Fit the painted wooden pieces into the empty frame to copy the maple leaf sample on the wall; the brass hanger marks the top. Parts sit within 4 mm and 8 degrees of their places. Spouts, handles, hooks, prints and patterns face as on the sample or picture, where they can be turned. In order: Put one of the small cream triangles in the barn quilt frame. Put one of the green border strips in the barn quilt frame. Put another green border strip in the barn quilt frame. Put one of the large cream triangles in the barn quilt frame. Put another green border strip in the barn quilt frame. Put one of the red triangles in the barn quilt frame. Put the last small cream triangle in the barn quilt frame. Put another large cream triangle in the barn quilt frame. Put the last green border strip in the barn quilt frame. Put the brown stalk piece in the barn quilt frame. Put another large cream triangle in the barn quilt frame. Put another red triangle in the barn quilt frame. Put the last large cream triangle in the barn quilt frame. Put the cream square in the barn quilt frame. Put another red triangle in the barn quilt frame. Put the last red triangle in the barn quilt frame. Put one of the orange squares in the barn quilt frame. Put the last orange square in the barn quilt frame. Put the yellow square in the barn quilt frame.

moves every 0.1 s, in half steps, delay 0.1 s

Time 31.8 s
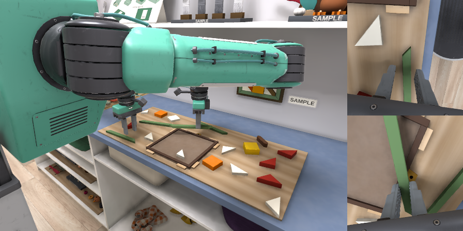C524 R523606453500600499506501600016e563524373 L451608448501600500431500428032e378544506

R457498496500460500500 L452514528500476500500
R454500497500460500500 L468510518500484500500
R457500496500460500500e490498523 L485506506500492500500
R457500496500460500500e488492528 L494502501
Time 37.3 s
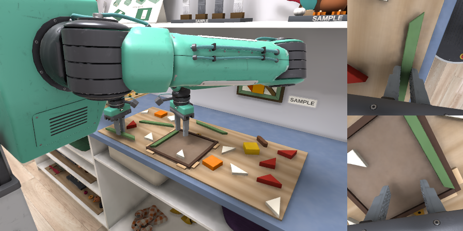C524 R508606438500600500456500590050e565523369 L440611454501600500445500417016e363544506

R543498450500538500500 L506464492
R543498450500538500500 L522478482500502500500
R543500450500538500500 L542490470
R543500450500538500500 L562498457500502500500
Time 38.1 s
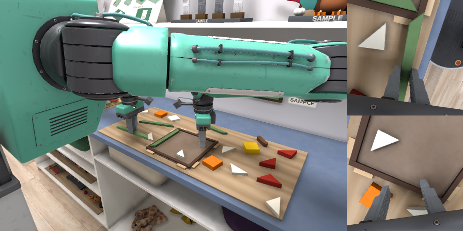C524 R527606418499600500510500599050e571522340 L460606440500600500443500418016e392548502

R543498450498538499500 L578500444501502498500e600508467
R541498451498538499500 L578500444
R540498453500538500500 L578502444500504500500
R541500451500538500500 L578506444
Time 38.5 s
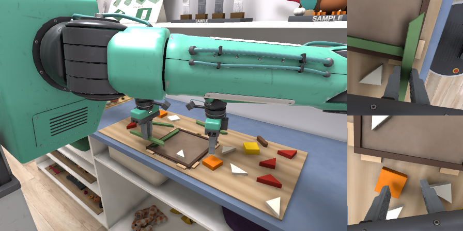C524 R536606407500600500537500593050e570521326 L477606428500600500441500419016e412550494

R540502450500538500500 L574510446
R539508452500538500500 L567514451500502497500
R539512454500538500500e491492447 L556516458500504497500
R536516457500538500500 L541514468
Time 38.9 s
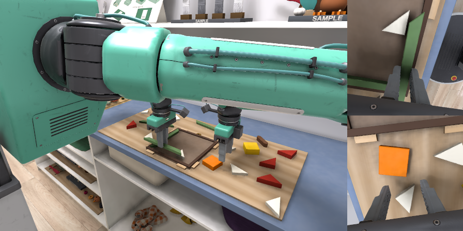C524 R544608399499600500558500581050e569521316 L490609419500600500440500420016e424552487

R531516464500536500500 L526510480
R520516472500530500500 L512504492
R514510483498522499500 L501500498
R506504492
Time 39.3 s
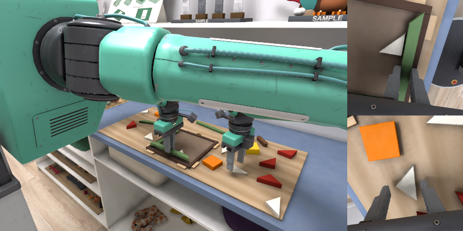C524 R550612391499600500577501564050e567521307 L496611415500600500439500421016e430553482

hold
R496498499500500500500
hold
hold
hold
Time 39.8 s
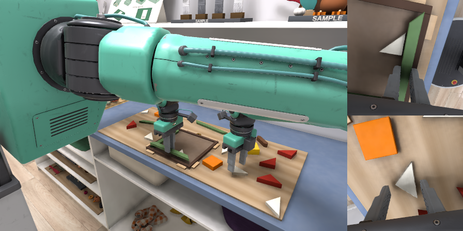C524 R551612391499600499578501563050e567521307 L496611416500600500439500421016e430553482

hold
R496498502 L496498502
hold
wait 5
R497504500 L497498498
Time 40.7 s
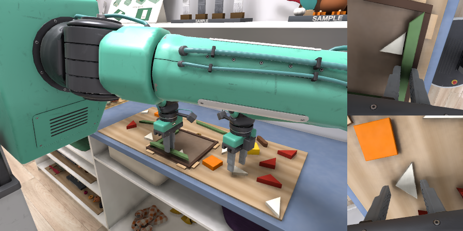C524 R550612391499600499578501563050e567521307 L495611416500600500439500421016e429553482

R497510500 L495500496
R498516499
R498518499 L497502500
R498518499 L497506500
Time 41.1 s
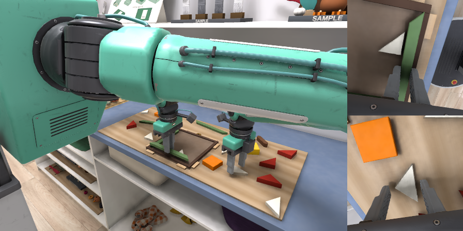C524 R550615391499600499578501563050e567522308 L495611415500600500439500421016e429553482

R497514500 L497510500
L498512499
R497500500 L498512499
L496508499
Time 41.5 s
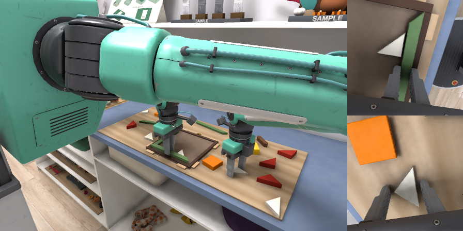C524 R550617391499600499578501563050e567523309 L495614415500600500439500421016e429554482

L496504499
L497502500
L498502499
hold
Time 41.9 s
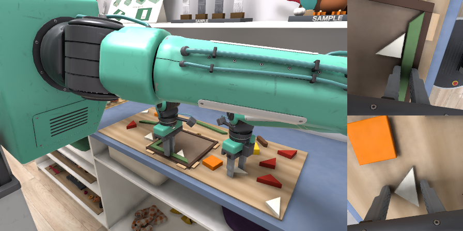C524 R550617391499600499578501563050e567523309 L495615415500600500439500421016e429555481

hold
hold
R497498500500500500476 L497498500500500500510
L497498500500500500506
hold
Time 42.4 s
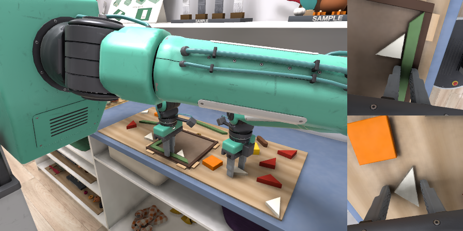C524 R550617392499600499578501563036e567523309 L495615415500600500439500421026e429555481

R498498499
L497494500
L497486500
L498476499
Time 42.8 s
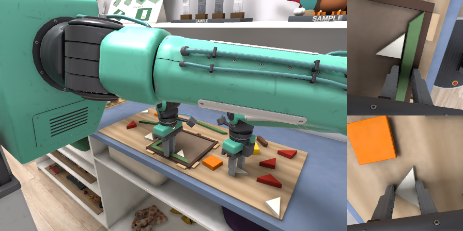C524 R551617391499600499578501563035e567523309 L495614415500600500439500421022e429554481

L497466498
R497494500 L502462504
R497486500 L510468516500502500500
R497472500 L521480535500504500509
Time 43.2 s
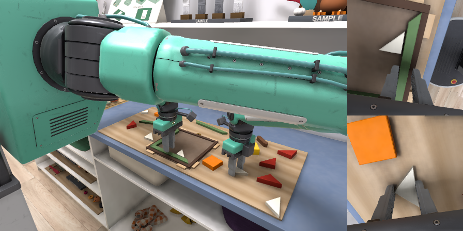C524 R550617391499600499578501563035e567523309 L495609416500600500439500421022e430552482

R497460500 L532490553500504500500
R496456499 L545494569500504500500
R493460502500502500500 L553496575500506500500
R483472509500506500500 L554498579500506500500
